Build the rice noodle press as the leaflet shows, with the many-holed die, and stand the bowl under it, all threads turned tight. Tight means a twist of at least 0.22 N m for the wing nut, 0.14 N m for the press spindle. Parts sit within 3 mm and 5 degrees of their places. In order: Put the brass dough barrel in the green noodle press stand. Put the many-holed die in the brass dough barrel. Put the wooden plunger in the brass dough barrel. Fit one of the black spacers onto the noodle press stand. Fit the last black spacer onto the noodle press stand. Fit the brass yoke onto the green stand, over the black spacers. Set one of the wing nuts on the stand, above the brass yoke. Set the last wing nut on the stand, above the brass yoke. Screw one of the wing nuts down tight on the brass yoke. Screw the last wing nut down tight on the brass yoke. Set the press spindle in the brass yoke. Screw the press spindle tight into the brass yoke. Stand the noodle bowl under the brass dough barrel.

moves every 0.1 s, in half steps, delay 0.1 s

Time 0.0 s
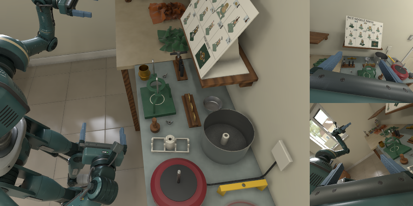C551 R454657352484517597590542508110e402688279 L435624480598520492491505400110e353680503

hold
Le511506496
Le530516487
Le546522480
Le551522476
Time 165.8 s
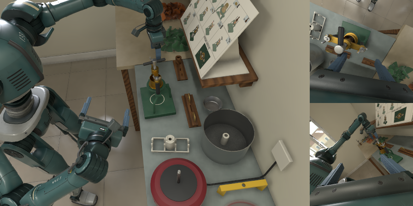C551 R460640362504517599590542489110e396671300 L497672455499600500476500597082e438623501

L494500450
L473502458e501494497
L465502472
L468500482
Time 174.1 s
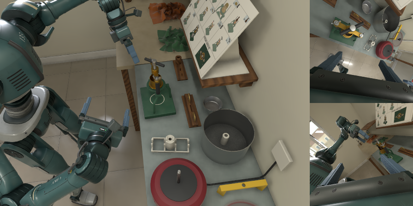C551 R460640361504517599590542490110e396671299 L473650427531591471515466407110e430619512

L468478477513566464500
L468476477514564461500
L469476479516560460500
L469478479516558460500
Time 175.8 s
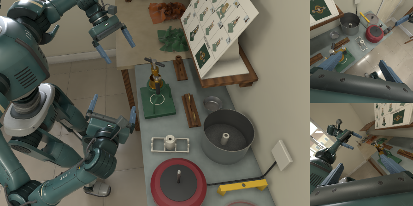C551 R470640366504517599590542489110e407671305 L469641423546578456431500428110e439618521

L503500501 B550533500
B553535499
B554536499
B552535500
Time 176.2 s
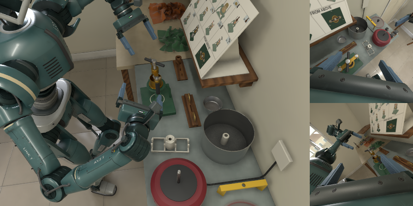C551 R492640378504517599590542489110e430671317 L492641435546578456431500428110e462618533

B549533500
B544530500
B538526500
B530520500
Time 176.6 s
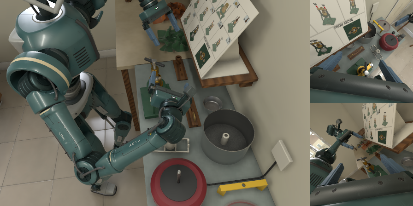C551 R514640389504517599590542489110e451671328 L514641446546578456431500428110e483618544

B521514500
B511507500
hold
hold
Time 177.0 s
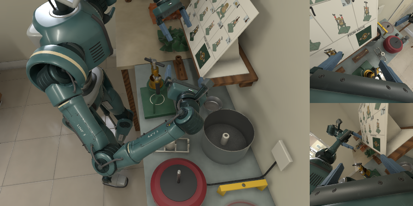C551 R522640393504517599590542489110e457671331 L522641450545578456431500428110e489618547

hold
hold
hold
hold
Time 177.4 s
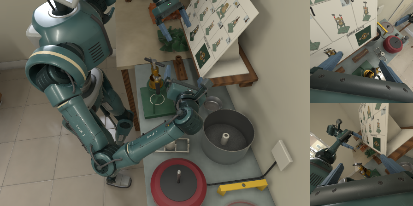C551 R522640393504517599590542489110e457671331 L522641450546577456431500428110e489618547

hold
L503508510487494510500
L502518520472490519500
L491544531458486523500
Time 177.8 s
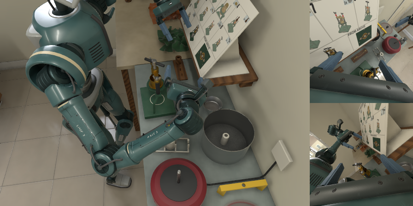C551 R522640393504517599590542489110e457671331 L522643452542576451434489426110e485621551

L478566537450484521500
L469584535450482518500
L467588531454486513500
L471592522461488509500
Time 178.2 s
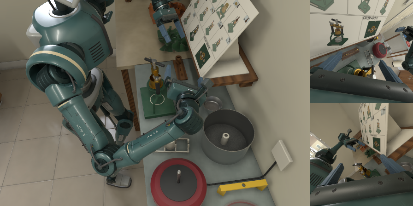C551 R522640393504517599590542489110e457671331 L517659459539561431446455429110e464631565

L481594518464490505500
L488598512467492503500
L497600507472494500500
L505594497479496496500
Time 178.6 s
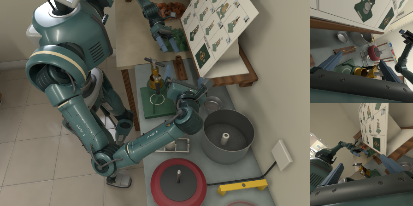C551 R522640393504517599590542489110e457671331 L514679462543545421452437439110e455635569

L514590492485498495500
L526590485493498492500
L538592477497498488500
L550586470505498485500
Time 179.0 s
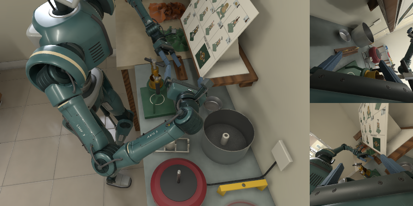C551 R522640393504517599590542489110e457671331 L519698458546536419449436443110e457652564

L561580466512498481500
L569570459518498480500
L574566456523498479500
L579556453530500480500
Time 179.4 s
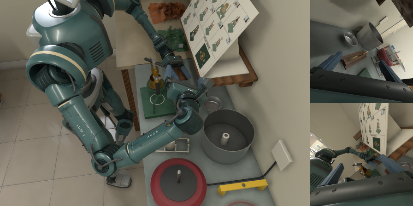C551 R522640393504517599590542489110e457671331 L532713450552538423442450436110e465668552

L582550451536502479500
L585542452541504475500
L583538453546504475500
L568528462544504481500
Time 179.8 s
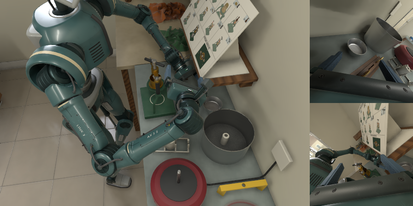C551 R522640393504517599590542489110e457671331 L550723439557549434434480428110e480671536

L546520472539504484500
L525512487526504489500
hold
hold
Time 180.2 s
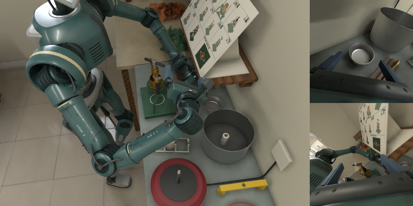C551 R522640393504517599590542489110e457671331 L556726436560556443431501428110e487669528

hold
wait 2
L497500499
hold
hold
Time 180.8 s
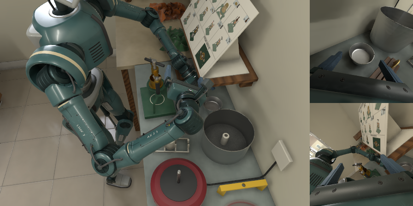C551 R522640393504517599590542489110e457671331 L556726436560556443431500428110e487669528

hold
L509508488
L519518477501498502500
L525524471
L524524474
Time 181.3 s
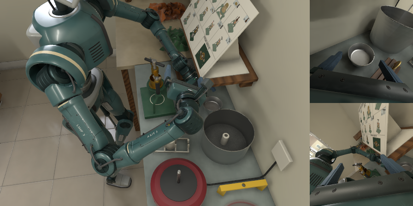C551 R522640393504517599590542489110e457671331 L558728432560556443432500427110e489670523

L523522477
L521520481
L519516484
L513512487
